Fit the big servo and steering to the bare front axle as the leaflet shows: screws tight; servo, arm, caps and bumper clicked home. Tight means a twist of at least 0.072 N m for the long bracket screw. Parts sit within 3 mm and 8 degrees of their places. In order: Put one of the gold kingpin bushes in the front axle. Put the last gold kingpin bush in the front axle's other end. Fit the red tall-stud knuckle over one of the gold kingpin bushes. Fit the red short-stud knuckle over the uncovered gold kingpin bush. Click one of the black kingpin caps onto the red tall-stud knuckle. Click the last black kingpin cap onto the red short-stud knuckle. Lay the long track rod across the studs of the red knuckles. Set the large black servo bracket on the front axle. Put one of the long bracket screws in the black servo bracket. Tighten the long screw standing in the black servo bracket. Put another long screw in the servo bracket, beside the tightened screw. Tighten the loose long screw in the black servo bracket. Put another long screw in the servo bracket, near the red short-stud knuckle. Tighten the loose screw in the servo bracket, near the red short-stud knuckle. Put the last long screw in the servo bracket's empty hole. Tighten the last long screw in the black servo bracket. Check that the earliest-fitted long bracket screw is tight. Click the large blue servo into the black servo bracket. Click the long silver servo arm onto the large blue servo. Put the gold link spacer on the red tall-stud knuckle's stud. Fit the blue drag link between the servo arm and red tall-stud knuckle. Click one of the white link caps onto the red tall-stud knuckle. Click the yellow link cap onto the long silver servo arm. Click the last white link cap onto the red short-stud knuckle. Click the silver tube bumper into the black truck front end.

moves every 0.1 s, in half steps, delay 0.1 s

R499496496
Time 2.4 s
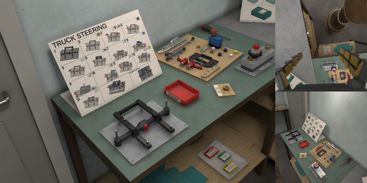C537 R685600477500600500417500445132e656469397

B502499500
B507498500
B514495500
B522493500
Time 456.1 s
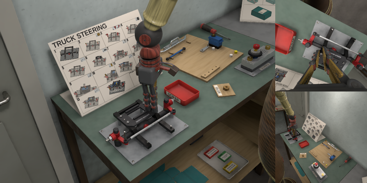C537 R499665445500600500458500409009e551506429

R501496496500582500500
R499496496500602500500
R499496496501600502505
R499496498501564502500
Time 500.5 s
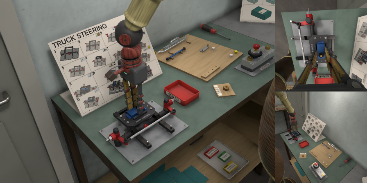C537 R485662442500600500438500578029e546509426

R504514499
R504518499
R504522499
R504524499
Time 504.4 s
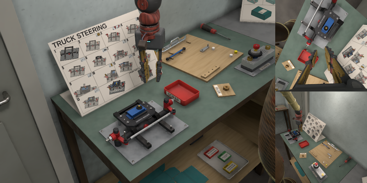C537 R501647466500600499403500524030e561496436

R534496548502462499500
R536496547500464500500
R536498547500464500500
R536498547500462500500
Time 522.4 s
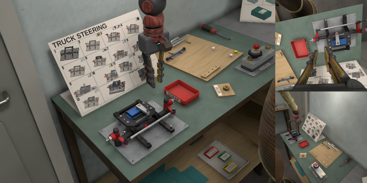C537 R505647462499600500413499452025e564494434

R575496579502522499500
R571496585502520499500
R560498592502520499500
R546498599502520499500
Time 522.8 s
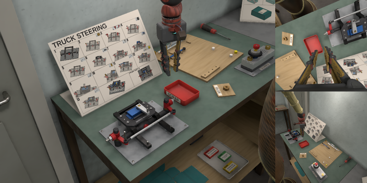C537 R521647478499600499406499466025e572492443

R529498604501518497500
R513498607501514497500
R499496609502512499500
R488496607502510499500
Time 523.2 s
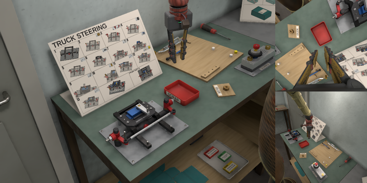C537 R527647500500600499402500479025e575496455

R474496605502510499500
R465498601502508499500
R459498601503506501500
R456498600503504501500
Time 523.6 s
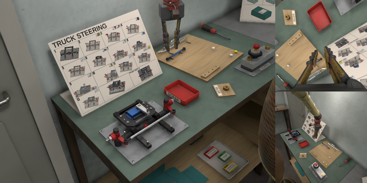C537 R523647523500600499401500486025e573504467

R455500598503504501500
R455504596503504501500
R459512589503506501500
R465522580
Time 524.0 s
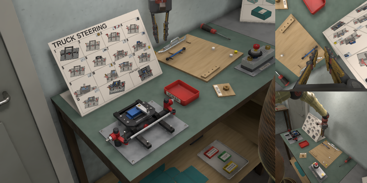C537 R513648544501600499401500489025e568518477

R474532558
R484538536503502501500
R494532514
R501524502
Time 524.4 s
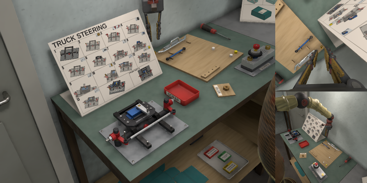C537 R507655558501600499400501491025e564533485

R503512497
R503508497501500502500
R501504497
hold
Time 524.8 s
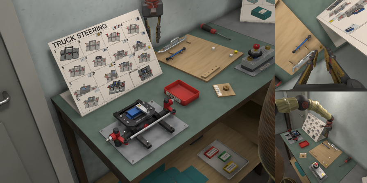C537 R506659558500600500400500492025e563536486

hold
R504496499
hold
hold
R504506499
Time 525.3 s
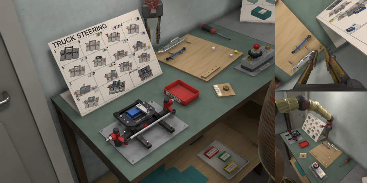C537 R506660558500600500400500492025e563536486

R504518499
R503536497
R504544499
R503546497
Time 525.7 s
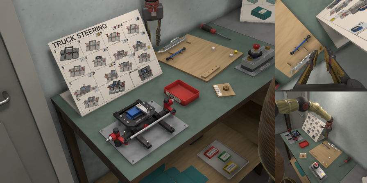C537 R506664558500600500400500492025e563539487

R504536499
R503524497
R504514499
R504508499
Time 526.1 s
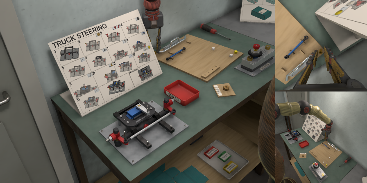C537 R506673558500600500400500492025e562545488

R504504499
R502500499
R502498499
hold
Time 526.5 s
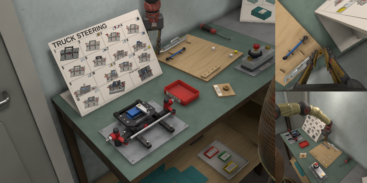C537 R506675558500600500400500492025e561547488

R504496499500500500484
hold
hold
hold
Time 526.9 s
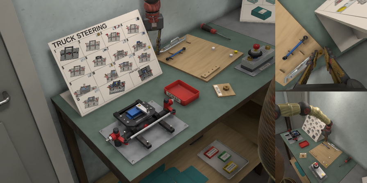C537 R506675558500600500400500492022e561547488

hold
hold
hold
hold
R504484499
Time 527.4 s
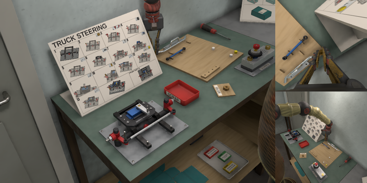C537 R506675558500600500400500492011e561547488

R504466499
R502438499
R503416497
R505398494
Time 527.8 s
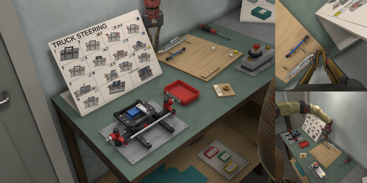C537 R506669558500600500400500492011e562542487

R508396485
R518408463
R527428439
R537452417
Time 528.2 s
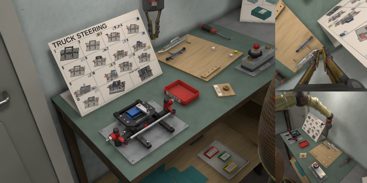C537 R508649554500600501400500492011e565526482

R541470403
R545486398
R545492398
R545498396497498499500
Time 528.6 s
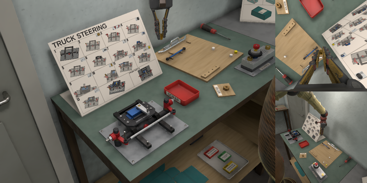C537 R515642535499600501400500492011e570508471

R541498397
R535498392
R528496390
R520496389
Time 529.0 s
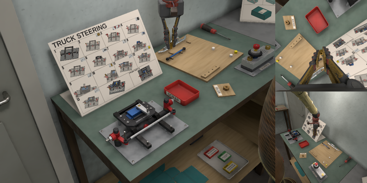C537 R523642513500600501400500491011e575498459

R509496390
R497498392498498501500
R489496392
R478498391497498499500
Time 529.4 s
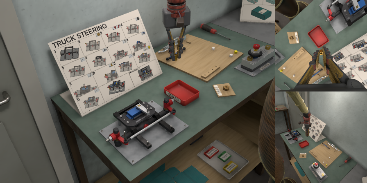C537 R524642487500600501400500490011e575490444

R469496394
R461496397498498501500
R456498401498498501500
R448496403498498501500
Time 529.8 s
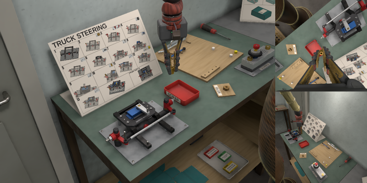C537 R518642467500600501401500489011e573489436

R443496405498498501500
R438496409
R434498412498498501500
R434498412
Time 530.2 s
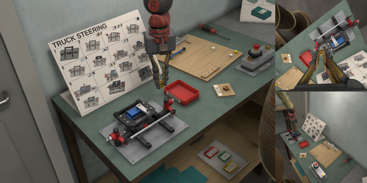C537 R506642447500600501401501488011e566490426

R432496412499498503500
R434496412499496503500
R434496412
R436498415
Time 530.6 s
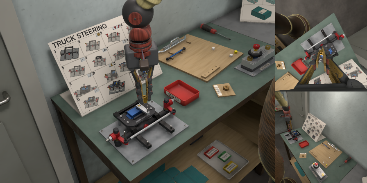C537 R492642429500600501401500486011e559493416

R440502422
R453512437498498501500
R467520454
R484522476
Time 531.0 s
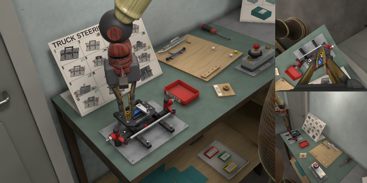C537 R478644411501600501401501485011e550500407

R498520492
R503514501
R504508501
R502502499
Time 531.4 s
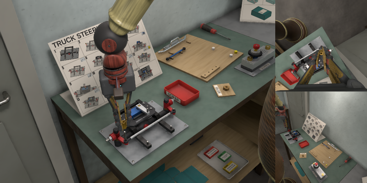C537 R477649409500600500401500485011e548502407

hold
R502498499
hold
hold
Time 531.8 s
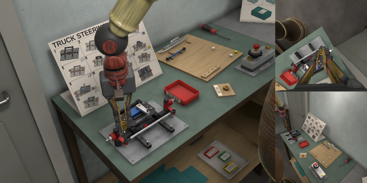C537 R476650409500600500401500485011e548502407

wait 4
R504498499
R504502499
R502506499
R503506501
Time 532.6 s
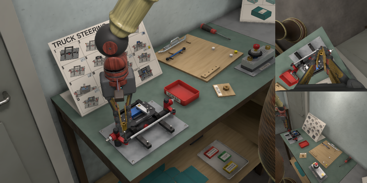C537 R477650409500600500401500485011e547503407

R503506501
R504508499
R504508499
R504508499
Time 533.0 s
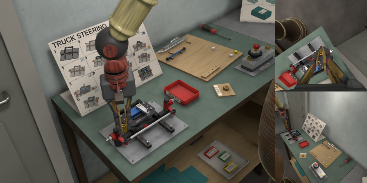C537 R476653409500600500401500485011e546504407

R502506499
R502508499
R502508499
R504508499
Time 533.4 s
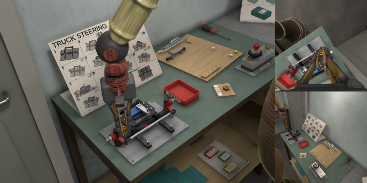C537 R476655409500600500401500485011e545506407

R504508499
R504508501
R504506501
R504508499
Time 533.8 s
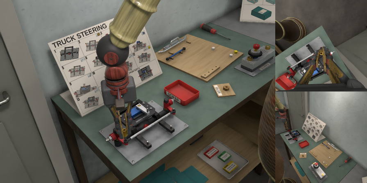C537 R476658409500600500401500485011e544507407

R504508499
R504508499
R504506499
R504506499
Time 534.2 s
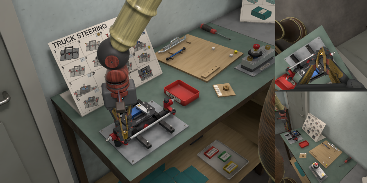C537 R476660409500600500401500485011e543509407

R504508499
R504508499
R504508499
R504506499
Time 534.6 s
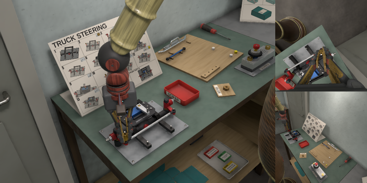C537 R476662409500600500401500485011e542510407

R504504499
hold
hold
R504496499500500500507
hold
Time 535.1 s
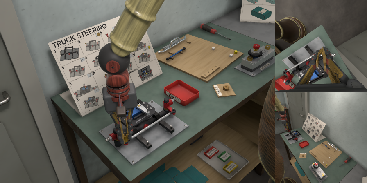C537 R476663409500600500401500485011e542511407

R504494499
hold
hold
hold
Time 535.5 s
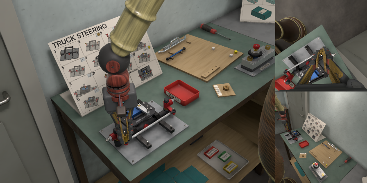C537 R476663409500600500401500485014e542511407

hold
hold
hold
R503484501
R503468503
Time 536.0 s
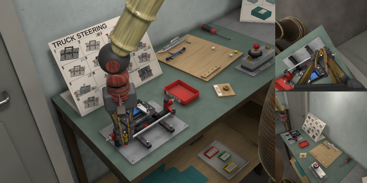C537 R476662409500600500401500485018e542510407

R509446514500502500500
R515434529500506500500
R524434555500510500500
R533450578500514500500
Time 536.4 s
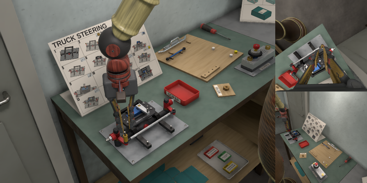C537 R478652414500600500401500488018e547504409

R538472595500518500500
R540488601500520500500
R541496603501520497500
R541496603502518499500
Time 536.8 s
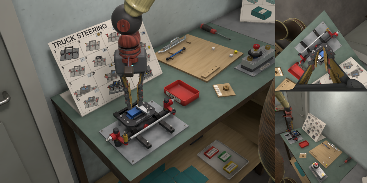C537 R487647437500600499400500503018e554498422

R541496603502518499500
R543496602502520499500
R543496602502520499500
R543496602502518499500
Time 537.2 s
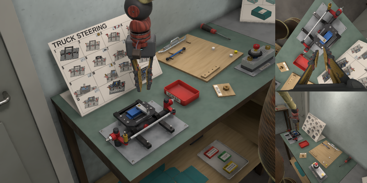C537 R494647456500600499401500515018e557497430

R541496603502518499500
R541496603502520499500
R541496603502520499500
R541496603502518499500
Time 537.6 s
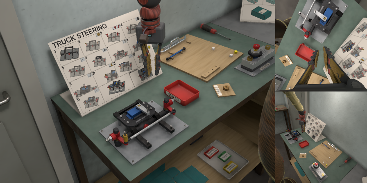C537 R503647478500600499404500529018e562498442

R541496603502518499500
R541498603502520499500
R541498603502520499500
R541496603502518499500
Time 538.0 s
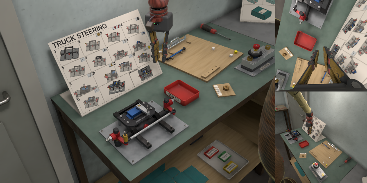C537 R511647500500600499409500542018e566500453

R541496603502518499500
R541496603503520501500
R540496601503520501500
R542496600502518499500
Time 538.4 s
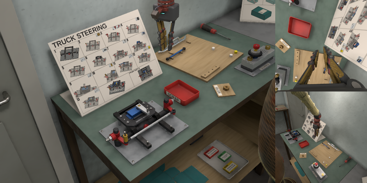C537 R519647522500600500416500554018e571504464

R541500603502518499500
R540504601502518499500
R538514595500518500500
R535522585502516499500
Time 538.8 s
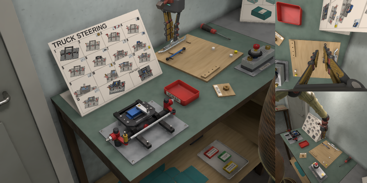C537 R528648543500600499424500565018e575511476

R528532562502512499500
R516536539503508501500
R509534514
R504526501
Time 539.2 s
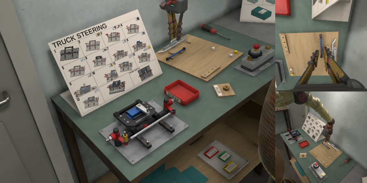C537 R532656556500600499430500571018e577520485

R501514497
R501506497
R502502499
hold
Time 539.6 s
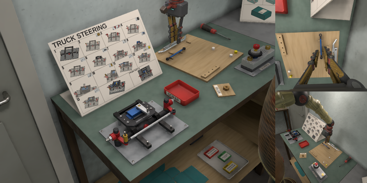C537 R533659556500600500430500571018e576523486

R502498499
hold
hold
R503506497
R504518499
